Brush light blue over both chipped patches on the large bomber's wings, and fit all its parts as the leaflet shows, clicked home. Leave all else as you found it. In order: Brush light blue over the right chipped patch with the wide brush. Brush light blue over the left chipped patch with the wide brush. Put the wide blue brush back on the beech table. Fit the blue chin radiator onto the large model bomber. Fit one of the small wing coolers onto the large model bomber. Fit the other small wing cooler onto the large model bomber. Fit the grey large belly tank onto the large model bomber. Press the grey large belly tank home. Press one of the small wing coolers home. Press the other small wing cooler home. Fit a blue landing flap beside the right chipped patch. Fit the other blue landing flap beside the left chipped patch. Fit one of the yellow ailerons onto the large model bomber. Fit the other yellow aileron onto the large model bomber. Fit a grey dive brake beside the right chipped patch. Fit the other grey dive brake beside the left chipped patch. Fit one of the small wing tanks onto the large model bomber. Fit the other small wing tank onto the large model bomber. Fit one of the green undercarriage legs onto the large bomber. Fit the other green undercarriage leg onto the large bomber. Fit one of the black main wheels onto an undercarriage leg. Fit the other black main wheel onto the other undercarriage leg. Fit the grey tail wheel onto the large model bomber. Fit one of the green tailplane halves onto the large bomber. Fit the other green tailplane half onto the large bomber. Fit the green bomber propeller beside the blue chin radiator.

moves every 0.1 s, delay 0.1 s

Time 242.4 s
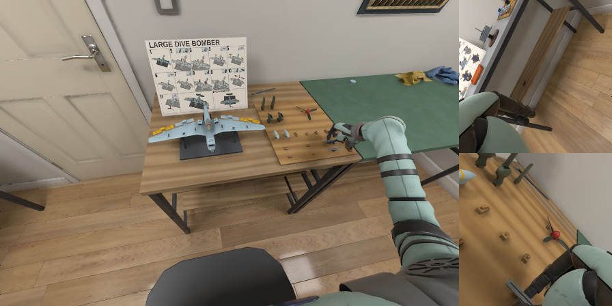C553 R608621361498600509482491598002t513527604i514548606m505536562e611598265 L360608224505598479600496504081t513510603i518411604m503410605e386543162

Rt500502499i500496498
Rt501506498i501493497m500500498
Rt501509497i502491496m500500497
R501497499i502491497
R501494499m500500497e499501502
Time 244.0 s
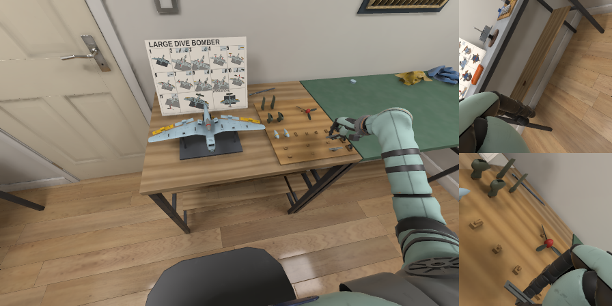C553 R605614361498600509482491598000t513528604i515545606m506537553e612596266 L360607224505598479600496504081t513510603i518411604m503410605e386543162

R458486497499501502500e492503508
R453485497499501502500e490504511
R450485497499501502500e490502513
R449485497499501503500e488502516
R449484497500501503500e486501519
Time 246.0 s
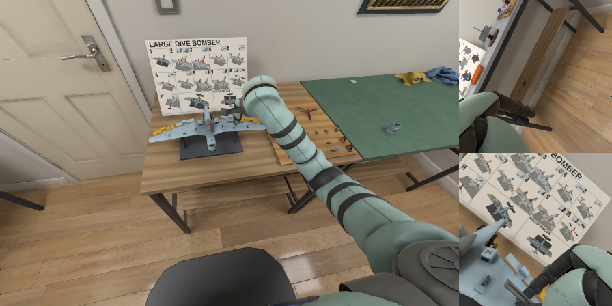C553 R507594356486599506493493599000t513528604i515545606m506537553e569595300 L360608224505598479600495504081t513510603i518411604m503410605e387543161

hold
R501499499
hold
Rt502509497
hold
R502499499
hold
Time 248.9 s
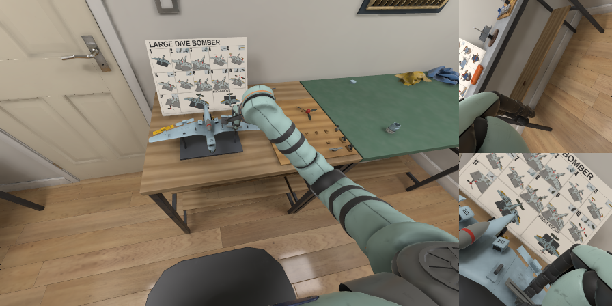C553 R507599356488599507488492599002t514527604i515547606m506537553e570597298 L360608224505598479600495504081t513510603i518411604m503410605e387543162

R501498499t500494500i499508500m500500502
Rt499493500i498511500m500499505
Rt499495501i498509500m500500506
Rt499499500i499504500m500500505
Ri499500500m500500505
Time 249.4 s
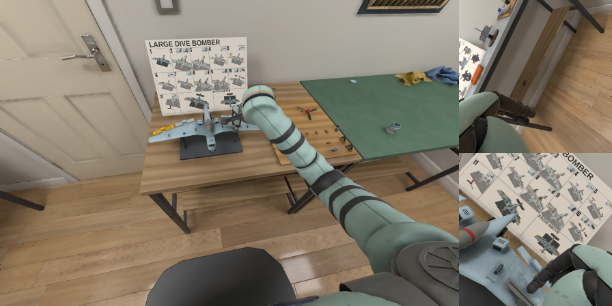C553 R507599356488599507488492599013t514521604i513557605m506537557e570597298 L360608224505598479600495504081t513510603i518411604m503410605e387543161

R502495499m500499503
R503491499i500499500m500500503
R504485500
R509482500
R523488498
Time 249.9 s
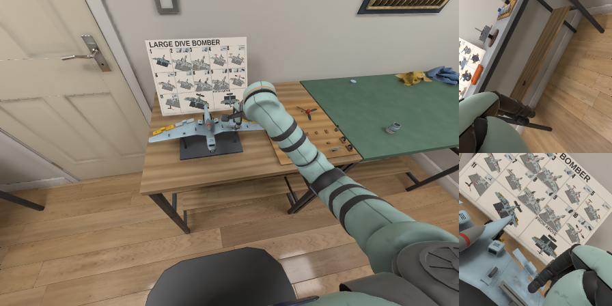C553 R508595356488599507488492599013t513522604i513557605m506537562e570596299 L360608224505598479600495504081t513510603i518411604m503410605e387543161

R537496497500500499500
R546501497500499498500
R550504497
R550505497500500499500
R550505497500500498500
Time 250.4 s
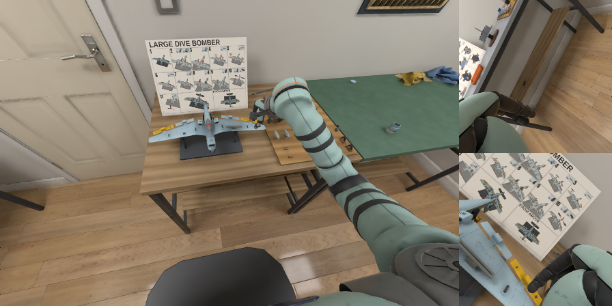C553 R527594355489599507486492599013t513522604i513557605m506537562e584596294 L360608224505598479600495504081t513510603i518411604m503410605e387543161

R550505497500499498500
R550505497500499498500e528502475
R549505496
R550506496500500498500
R550505497
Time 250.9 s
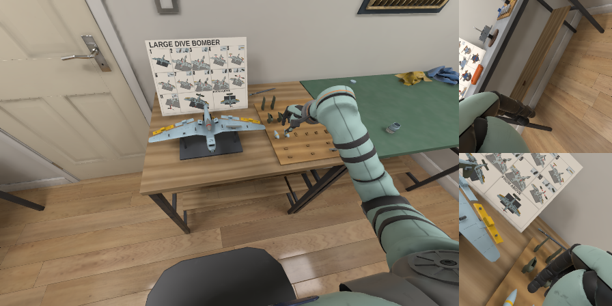C553 R554597354492599507485492599013t513522604i513557605m506537562e601597281 L360608224505598479600495504081t513510603i518411604m503410605e387543162

R549505497500500498500e517500476
R549505497500500498500e513501477
R549505497501500498500e513500479
R549505497501500498500e512499481
R549506497500499498500e509499483
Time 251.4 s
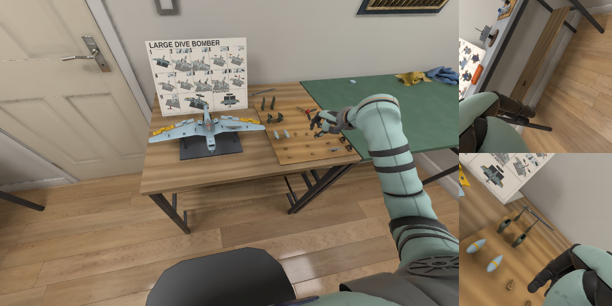C553 R582601352494600508484492598013t513522604i513557605m506537562e611596268 L360608224505598479600495504081t513510603i518411604m503410605e387543162

R549506496500499498500e507498485
R546508496500500498500e506499487
R537515497500500498500e501504490
R526521498
R513522499
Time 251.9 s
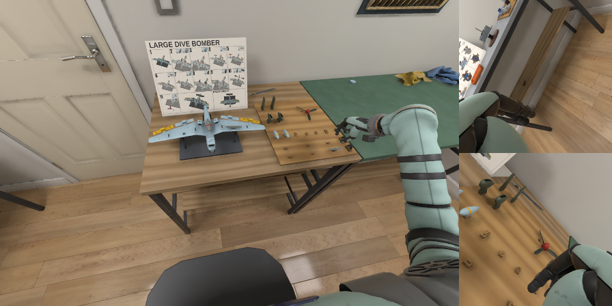C553 R607607351497600508482492598013t513522604i513557605m506537562e614597260 L360608224505598479600496504081t513510603i518411604m503410605e386543162

R504518499
R500509499
hold
hold
hold
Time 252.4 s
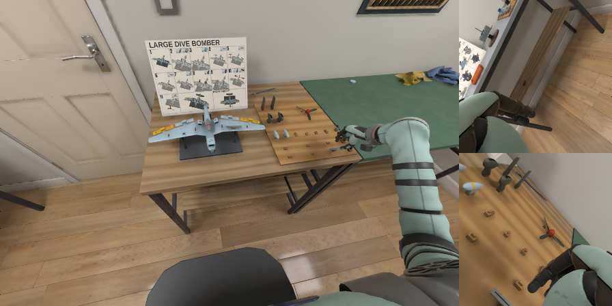C553 R610615351498600508482492598013t513522604i513557605m506537562e612600258 L360608224505598479600496504081t513510603i518411604m503410605e386543162

hold
hold
R499498499
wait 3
R500504499501500499500
R500510499502501499500
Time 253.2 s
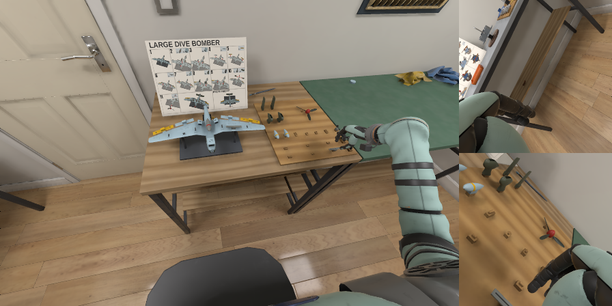C553 R610615351498600508482492598013t513522604i513557605m506537562e612600258 L360608224505598479600496504081t513510603i518411604m503410605e386543162

R500511499
R500509499
R500507499
R500506500
hold
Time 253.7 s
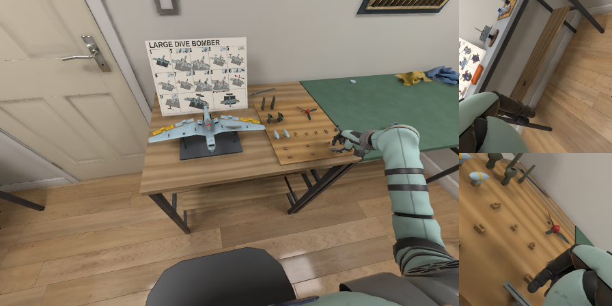C553 R610621351499600509483491598013t513522604i513557605m506537562e610603256 L360608224505598479600496504081t513510603i518411604m503410605e386543162

R500500499
hold
Rt500504501i500495500
hold
Rt500504500i500495500
Rt499505500i500494500
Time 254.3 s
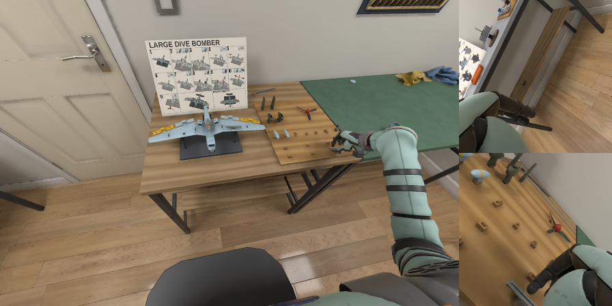C553 R610622351499600509483491598009t513524605i513554606m506537562e610603256 L360608224505598479600496504081t513510603i518411604m503410605e386543162

Rt499506500i500494500
Rt500505500i501494500
Rt500505500i501494500
Rt500502499
Rt501506498i501494498
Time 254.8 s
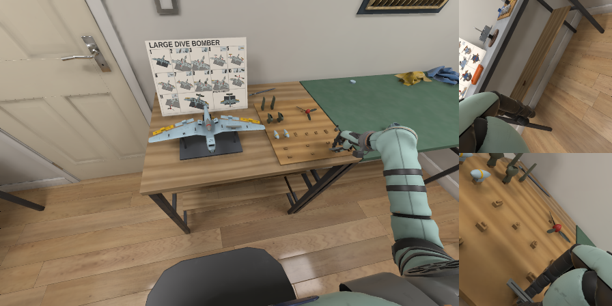C553 R610622351499600509483491598001t512529605i513548606m506537562e610603256 L360608224505598479600496504081t513510603i518411604m503410605e386543162

Rt501510496i502490495m500500497
R501498499t501512496
R501495499t501512496i501490496
R500492499m500500497
R500490500
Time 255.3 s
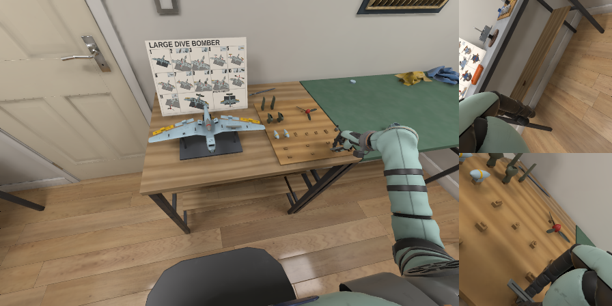C553 R610621351499600509483491598000t512530604i514546605m506537559e610603256 L360608224505598479600496504081t513510603i518411604m503410605e386543162

R500488500t502511497i502489496m500500497e502498504
R500486499e502497504
R500488499
R500493499m500500498
hold
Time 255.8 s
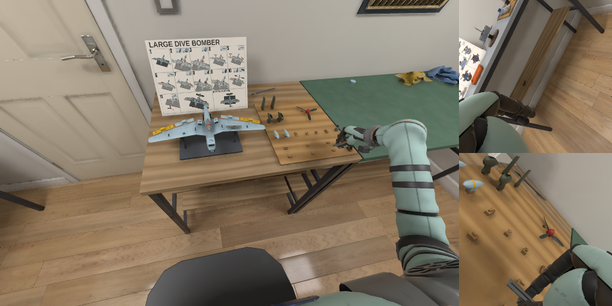C553 R610615351499600509483491598000t512530605i514547606m506537556e611601257 L360608224505598479600496504081t513510603i518411604m503410605e386543162

hold
Rm500500498
R495497499
R484494499
R472492498500500499500
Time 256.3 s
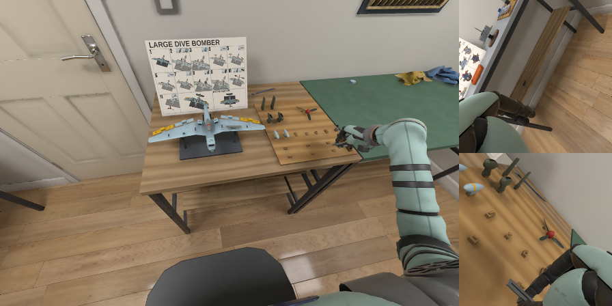C553 R608614351499600509483491598000t512530605i514547606m506537553e611601257 L360608224505598479600496504081t513510603i518411604m503410605e386543162

R463490498
R456489498500500499500e492505509
R451487498e489505513
R449486498500500499500e489503517
R449487498500500499500e488502520
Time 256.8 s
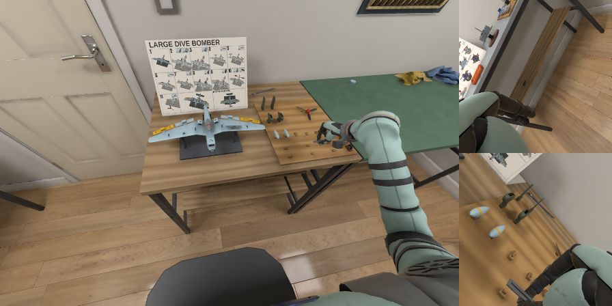C553 R585609350501600509483491598000t512530605i514547606m506537553e608603261 L360608224505598479600496504081t513510603i518411604m503410605e386543162

R449487498e486502523
R449486498500501499500e482501526
R450487498
R450487498500500499500
R449487497
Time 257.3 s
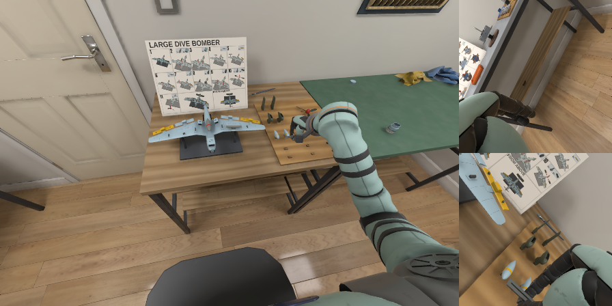C553 R557603349504599509485491598000t512530605i514547606m506537553e599603274 L360608224505598479600496504081t513510603i518411604m503410605e387543162

R449487497500500499500e466500529
R450487498e460500528
R450486498500500500500
R450487498500500499500
R450487497
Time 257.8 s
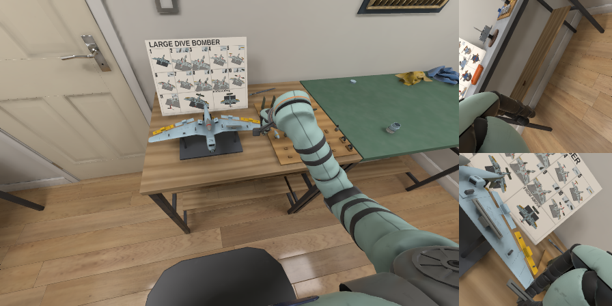C553 R529596348506599509485492598000t512530605i514547606m506537553e580602290 L360608224505598479600495504081t513510603i518411604m503410605e387543162

R450487497500500499500
R449487497500501499500
R449487498
R450487497501500499500e461482513
R450487497e472472519
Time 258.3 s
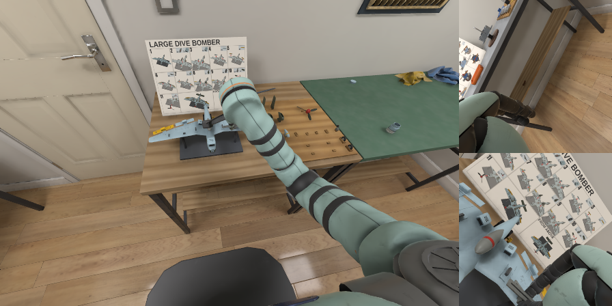C553 R501590348509599509486492599000t512530605i514547606m506537553e553598298 L360608224505598479600495504081t513510603i518411604m503410605e387543161

R451487497500500500500e478463522
R452487498500500500500e478457522
R451487497500500499500e476452520
R452492497e475452515
R456499498500500501500e477455510
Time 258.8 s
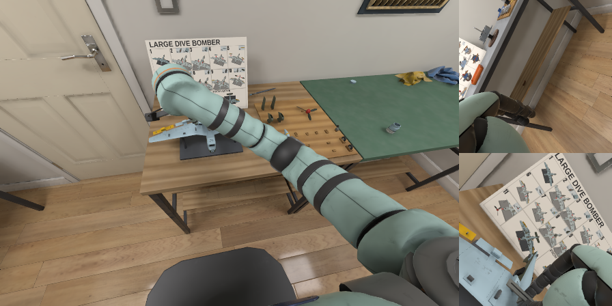C553 R472584346513599509486492599000t512530605i514547606m506537553e538578309 L360608224505598479600496504081t513510603i518411604m503410605e387543161

R470508499500500501500e484472504
R489520500e496496500
R502525500500500502500e505509499
R506522500e507511499
R504515500
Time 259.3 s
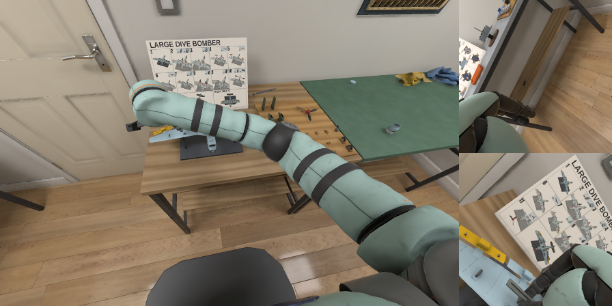C553 R462593346513599510487492599000t512530605i514547606m506537553e532568311 L360608224505598479600495504081t513510603i518411604m503410605e387543162

hold
R501500499
hold
hold
hold
hold
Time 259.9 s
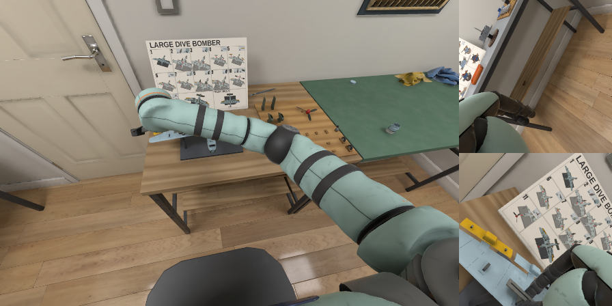C553 R463596347512599510487492599000t512530605i514547606m506537553e534570310 L360608224505598479600495504081t513510603i518411604m503410605e387543162

R503498499
hold
hold
R501499499
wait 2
R501500500499501499500
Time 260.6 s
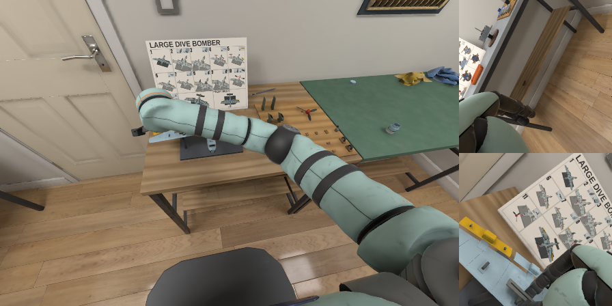C553 R463596347512599510487492599000t512530605i514547606m506537553e534570310 L360608224505598479600495504081t513510603i518411604m503410605e387543162

R501502501498501499500
R501503501
R502502500t503511497m500501499
R502502500
R502502499
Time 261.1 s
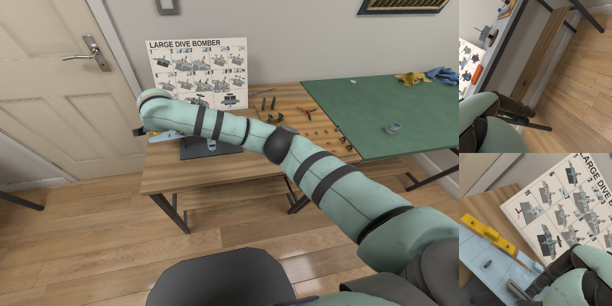C553 R463598347513599508488494599000t513530605i514547606m506538553e533571310 L360608224505598479600495504081t513510603i518411604m503410605e387543162

R502502499
R501502499
R502503499
R502504499
hold
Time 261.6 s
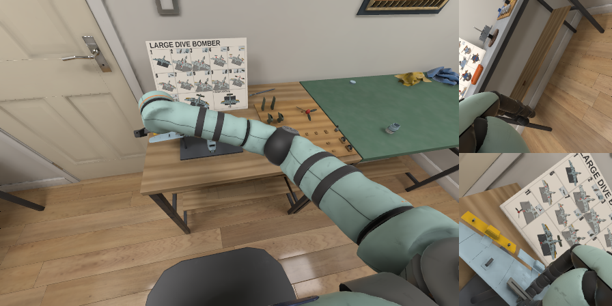C553 R463599348513599508488493599000t513530605i514547606m506538552e534571310 L360608224505598479600495504081t513510603i518411604m503410605e387543162

hold
R501502500
R501499499t501508497i501492497
R501499499t500503499i500497499
Rt500499500i500501500
Ri500502500
Rt501499500i500503500
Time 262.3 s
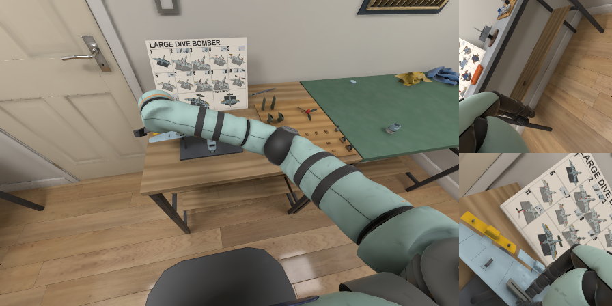C553 R463599347513599508488494599001t513529605i513547606m506538552e534571310 L360608224505598479600495504081t513510603i518411604m503410605e387543162

Rt501498500i500503500
Rt500494500i499506500m500500501
Rt500493500i499510500m500500502
Rt499495500i499510500m500499506
Ri499509500m500499507
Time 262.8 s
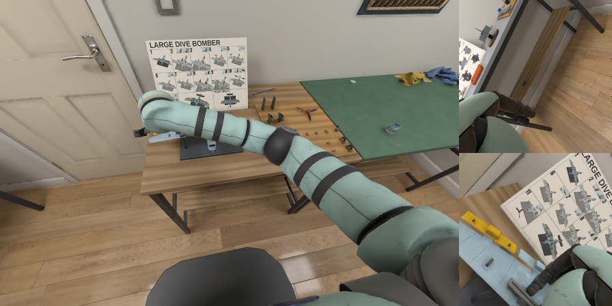C553 R463599347513599508488494599011t513523605i513555605m506538554e534571310 L360608224505598479600495504081t513510603i518411604m503410605e387543162

Rt500500499i500502500
Ri500498500m499500505
R501497499m499500502
R501495499m500500502
R500491499m500500501
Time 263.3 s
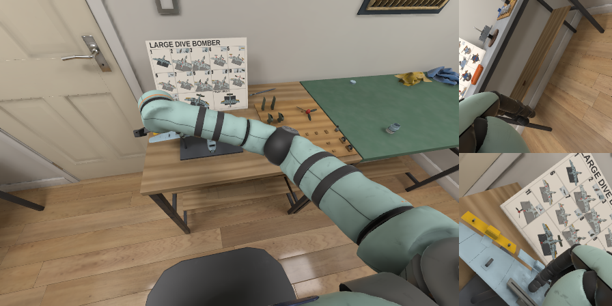C553 R463599347513599508488494599012t513522604i513558605m505537561e534571310 L360608224505598479600495504081t513510603i518411604m503410605e387543162

R499485499i500499500
R499481499
R500480498
R500482498
R501489499
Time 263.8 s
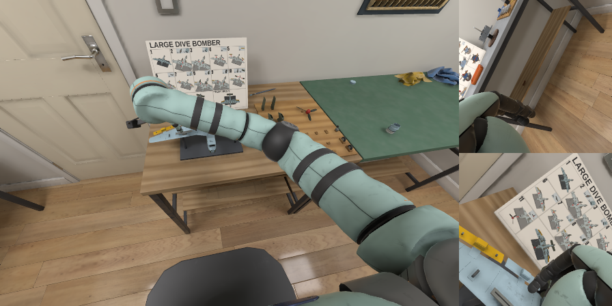C553 R462591347513599508488494599012t513522604i513557605m505537562e532568311 L360608224505598479600495504081t513510603i518411604m503410605e387543162

R501495499
R501498499
hold
B501499500
B508494500
B520487500
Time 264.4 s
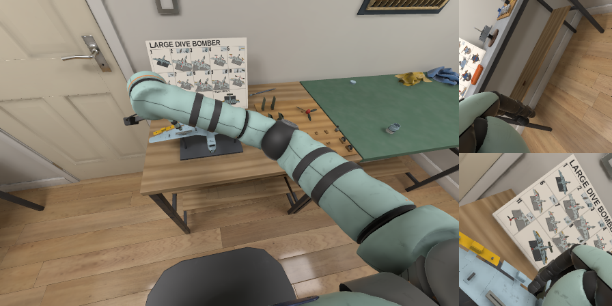C553 R462589347513599508488494599012t513522604i513557605m505537562e531567311 L360608224505598479600495504081t513510603i518411604m503410605e387543162

R503500503499500500500 B531480500
R504502507 B536476499
B533478499
B524484500
hold
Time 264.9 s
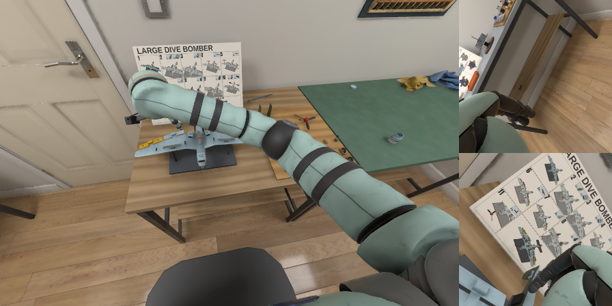C553 R462590347513599506488495599012t513522604i513557605m505537562e531566309 L360607224505598479600496503081t513510603i518411604m503410605e386542160

hold
hold
hold
R503502505
hold
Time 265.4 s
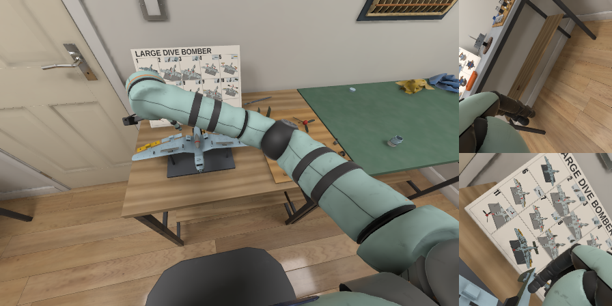C553 R462589347514599508487494599012t513522604i513557605m505537562e532567312 L360608224506598480600495504081t513510603i518411604m503410605e388543163

hold
hold
R502497496
R508498498500496500500
R515500500500492501500
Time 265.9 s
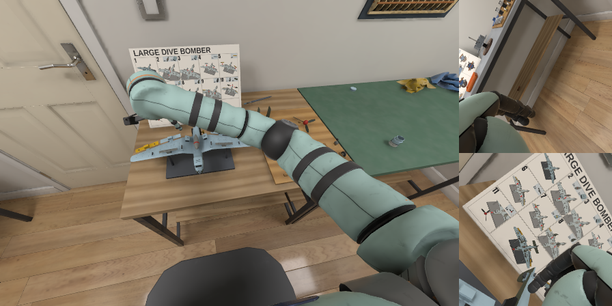C553 R462589347514599507487494599012t513522604i513557605m505537562e531567311 L360608224505598479600495503081t513510603i518411604m503410605e387543161

R523500501500488502500
R529500500500485501500
R532499499499483501500
R534499498499482502500 L501498499
R534500498499482502500
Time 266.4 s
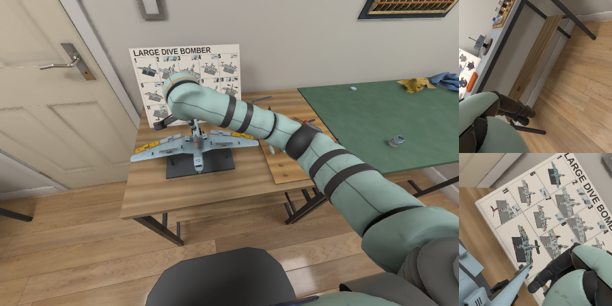C553 R474590347509599510464494593012t513522604i513557605m505537562e549572313 L360608224505598479600495503081t513510603i518411604m503410605e387543161

R534500500499481501500
R534500500499481501500
R534500500499482502500
R534500500498482502500
R534500499498481501500
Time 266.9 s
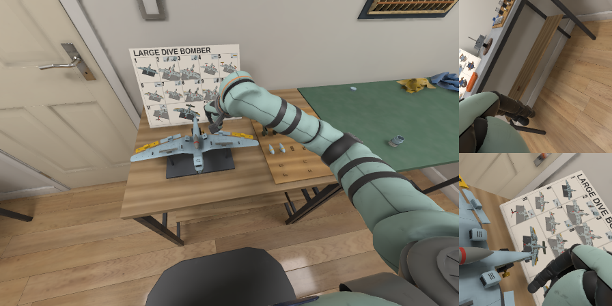C553 R492590347502599512434493575012t513522604i513557605m505537562e574576310 L360608224505598479600495504081t513510603i518411604m503410605e387543162

R534499500499481501500
R534500500498482501500
R533500500498482501500
R533500500498482501500e522502486
R534500500498482501500e519502487
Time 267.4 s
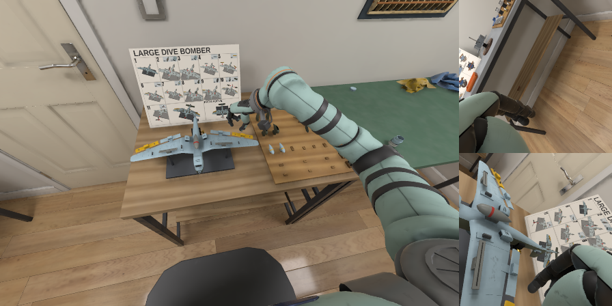C553 R510591347497600509412493548012t513522604i513557605m505537562e592577303 L360608224505598479600495504081t513510603i518411604m503410605e387543162

R534500500498481500500e517499489
R533500500498481500500
R532500500498481500500
R531501499498482500500
R528502499498482500500
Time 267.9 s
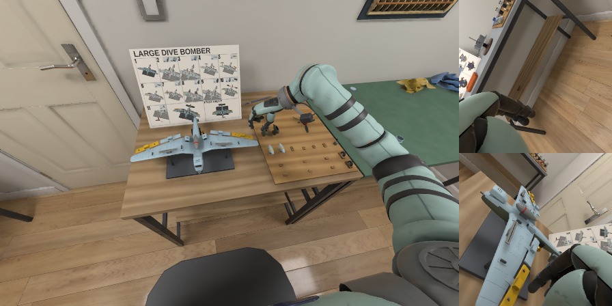C553 R527592347493600504401492514012t513522604i513557605m505537562e601577297 L360608224505598479600495504081t513510603i518411604m503410605e386543162

R525503500498481500500
R522506500498482499500
R522516500499488499500
R522528500499494499500
R514536499
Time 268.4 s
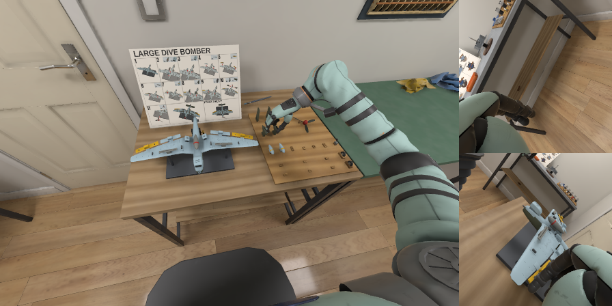C553 R541596347492600499402492483012t513522604i513557605m505537562e604575296 L360608224505598479600495504081t513510603i518411604m503410605e387543162

R505537499
R500530499e493521494
R500522499
R500511499
hold
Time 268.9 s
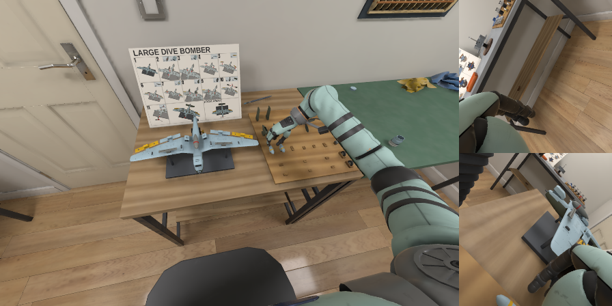C553 R544614347493600498402492482012t513522604i513557605m505537562e602584292 L360607224505598479600495503081t513510603i518411604m503410605e387543162

hold
hold
hold
hold
R500499500
R499499500
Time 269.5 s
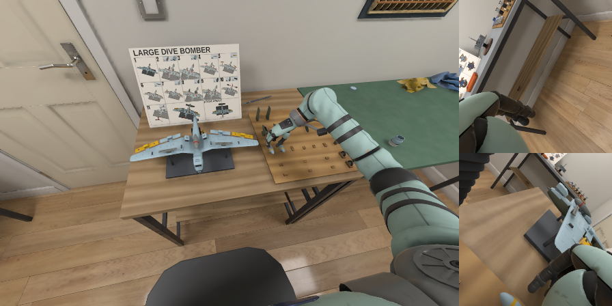C553 R544615347493600498402493482012t513522604i513557605m505537562e602585292 L360608224505598479600495504081t513510603i518411604m503410605e387543162

hold
hold
hold
R501505500
R502510501500499501500
R502511500
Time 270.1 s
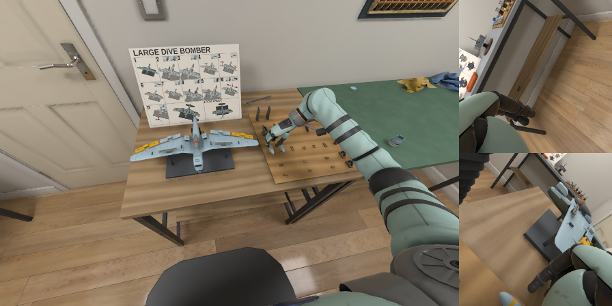C553 R544616348493600498402493482012t513522604i513557605m505537562e601585292 L360608224505598479600495504081t513510603i518411604m503410605e387543162

R501511499
R500509499
R500506499
R501503499
hold
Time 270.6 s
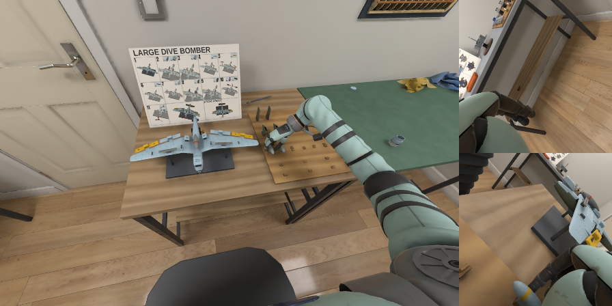C553 R544622348492600498402492481012t513522604i513557605m505537562e600588291 L360607224505598479600495504081t513510603i518411604m503410605e387543162

hold
Rt500501500i500497500
Rt499504500i500495500
Ri500495500
Ri501495500
Rt500503500i500495500
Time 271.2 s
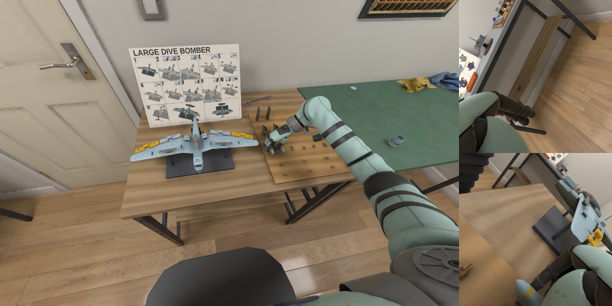C553 R544622348492600498402492481007t513525604i513553605m505537562e600588291 L360608224505598479600495504081t513510603i518411604m503410605e387543162

Rt500503500i500495500
Rt500503500i500495500
Rt500503500i500495500
Rt500504500i500499499
hold
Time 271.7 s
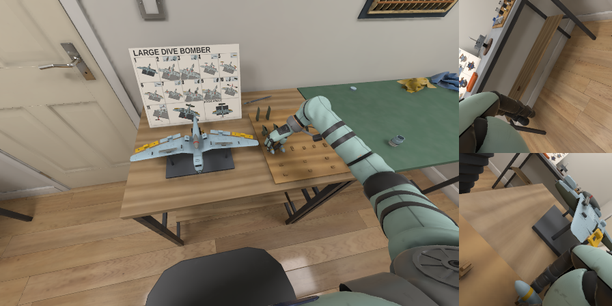C553 R544622348492600498402492481001t512529604i513548606m505537562e600588291 L360608224505598479600495504081t513510603i518411604m503410605e387543162

Rt500502499i501493498
Rt501505498i502489497m500500498
Rt501508497i502486496m500500497
R500497499
R501494500i502488496m500500497
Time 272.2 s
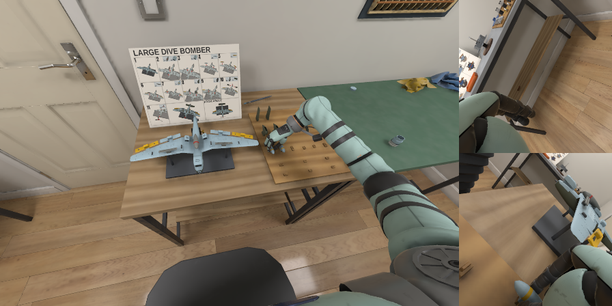C553 R544622348492600498402492481000t513530604i513547606m505537561e600588291 L360608224505598479600495504081t513510603i518411604m503410605e387543162

R501491500i502489496
R501489499m500500497
R501487499i502490496
R501486499
R500490499i501491497m500500498
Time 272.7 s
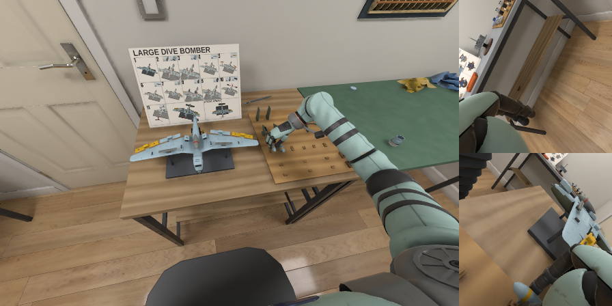C553 R544618348492600498402492481000t512529604i514545606m505537557e601586292 L360607224505598479600496504081t513510603i518411604m503410605e387543162

hold
hold
Rt502510497m500500498
R501497499
R500488499
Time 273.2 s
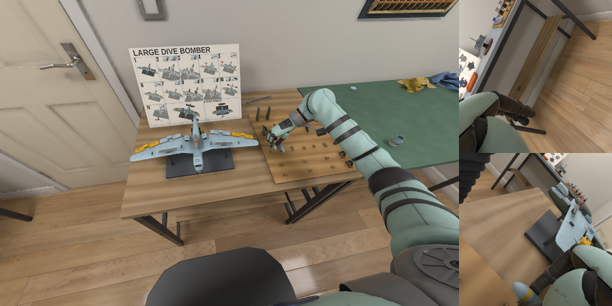C553 R544615348492600498402492481000t512529604i514546606m505537555e601585292 L360607224505598479600495504081t513510603i518411604m503410605e387543162

R497478498
R488469496
R477464494499501502500
R467467491499502504500
R459473489498503505500
